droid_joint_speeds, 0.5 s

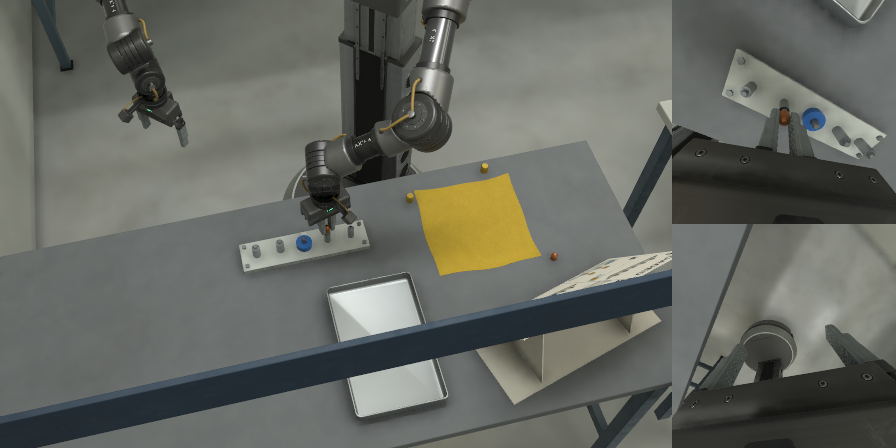R joints 74 36 -100 92 -71 -13 145, 504 -275 172, 0 0 -100, 0 -100 0, 110. L joints 66 22 -105 79 -61 -17 25, 492 191 77, 0 0 -100, 86 -50 0, 14. Torso joints 946. Base. Camera 1358 783 1690, -46 -30 -84, -51 86 -3

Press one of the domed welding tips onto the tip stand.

[0.00, -0.01, 0.00, -0.02, 0.00, 0.01, -0.01, 0.00, -0.05, -0.03, -0.02, -0.11, 0.06, 0.01, -0.08, 1.00, 0.000, 0.000, 0.000, 0.000]
